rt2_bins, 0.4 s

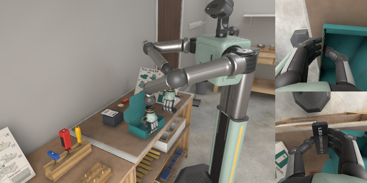R 302 -140 947, -1 0 -100, 71 70 0, 30, tips 0 -25 144, 23 24 146, 0 23 146, -23 23 146. L 489 -12 875, -1 1 -100, 58 -81 -1, 0, tips 0 10 144, 23 -5 146, 0 -5 147, -23 -5 146. Base. Camera 791 1058 1654, -19 -90 -40, -98 22 -3

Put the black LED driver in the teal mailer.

0 128 128 128 128 128 128 224 128 128 128 128 128 128 128 128 128 128 128 128 103 95 128 128 127 153 255 128 128 128 128 128 128 128 128 128 128 128 128 128 128 128
